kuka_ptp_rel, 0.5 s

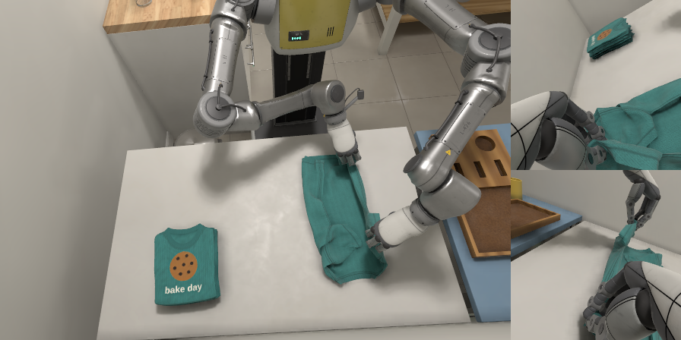R joints 78 32 -97 129 25 -80 132, 501 88 49, 0 33 -94, 100 1 1, 0, tips 19 53 130, 27 63 136, 6 62 134, -11 57 132. L joints 91 39 -88 67 119 -48 -30, 786 79 117, -1 3 -100, -40 92 4, 0, tips 19 -51 131, 28 -63 136, 7 -62 135, -11 -56 131. Torso joints 651. Base. Camera 964 -202 938, -45 -4 -89, 8 99 -8

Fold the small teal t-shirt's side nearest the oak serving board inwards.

R: PTP_REL {A1 -5.07, A2 4.49, A3 0.30, A4 1.26, A5 -7.47, A6 5.27, A7 1.21}
L: PTP_REL {A1 -0.13, A2 -11.70, A3 0.26, A4 -12.09, A5 -2.71, A6 -6.70, A7 -1.19}
